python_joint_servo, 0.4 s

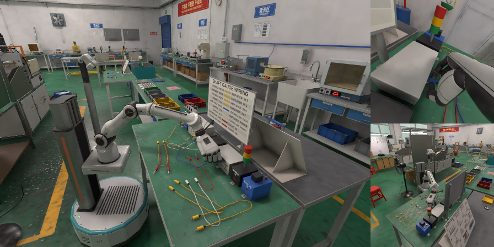R joints 16 40 60 -45 57 56, 834 -287 850, 24 7 -97, 35 -94 2, 0, tips 25 51 154, 27 80 156, 9 64 89, -15 61 80, -31 59 73. Torso joints 295. Base. Camera 607 -1225 1554, 4 91 -42, 100 -4 0
arm.servo_j([0.283, 0.706, 1.040, -0.782, 0.998, 0.984])
arm.gripper.move(0.000)
arm.move_thumb(0.025, 0.051, 0.154)
arm.move_index(0.027, 0.080, 0.156)
arm.move_middle(0.009, 0.064, 0.089)
arm.move_ring(-0.015, 0.061, 0.080)
arm.move_little(-0.031, 0.059, 0.073)
torso.move(0.295)
base.move(0.000, 0.000, 0.000)

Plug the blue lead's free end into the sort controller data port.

arm.servo_j([0.272, 0.723, 1.013, -0.788, 1.014, 0.981])
arm.move_thumb(0.027, 0.063, 0.149)
arm.move_index(0.029, 0.066, 0.148)
arm.move_ring(-0.015, 0.061, 0.079)
arm.move_little(-0.030, 0.059, 0.073)
base.move(0.000, 0.000, 0.001)
